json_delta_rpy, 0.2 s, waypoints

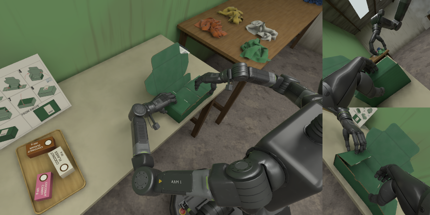R 472 -103 907, 9 6 -99, 85 52 11, 52, tips 15 13 124, 21 80 125, 4 80 125, -13 80 122, -28 82 109. L 499 91 860, 7 -62 -78, -7 78 -63, 54, tips 15 -10 125, 21 -79 125, 4 -78 124, -13 -84 121, -27 -86 109. Base. Camera 62 534 1644, 46 -40 -79, -55 -83 10

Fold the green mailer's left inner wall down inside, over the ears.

{"right": {"position": {"x": 26.6, "y": -20.1, "z": 39.5}, "rotation": {"roll": 1.2, "pitch": -2.2, "yaw": -2.0}, "grip": 0.55, "thumb": {"thumb_x": 0.0, "thumb_y": -0.7, "thumb_z": 0.0}, "index": {"index_x": -0.1, "index_y": -0.4, "index_z": 0.0}, "middle": {"middle_x": 0.1, "middle_y": 0.5, "middle_z": 0.0}, "ring": {"ring_x": 0.0, "ring_y": 1.4, "ring_z": 0.0}, "little": {"little_x": 0.1, "little_y": 0.5, "little_z": -0.1}}, "left": {"position": {"x": -0.3, "y": 2.8, "z": -11.1}, "rotation": {"roll": 1.6, "pitch": 0.9, "yaw": 0.3}, "grip": 0.43, "thumb": {"thumb_x": 0.1, "thumb_y": -0.3, "thumb_z": 0.0}, "index": {"index_x": 0.5, "index_y": -4.6, "index_z": -0.2}, "middle": {"middle_x": 1.0, "middle_y": 13.0, "middle_z": -3.0}, "ring": {"ring_x": 0.0, "ring_y": -0.2, "ring_z": 0.0}, "little": {"little_x": 0.0, "little_y": -0.1, "little_z": 0.0}}, "base": {"forward": -0.1, "left": 0.0, "turn_left": 0.0}}
